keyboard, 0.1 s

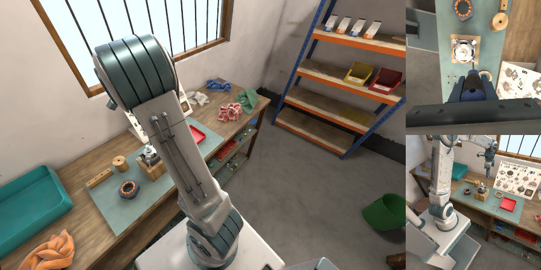R -254 483 523, 0 100 0, -83 0 55, 31. Base. Camera 780, 0 73 68, 100 0 0

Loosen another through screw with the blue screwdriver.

> s1 q11 x31
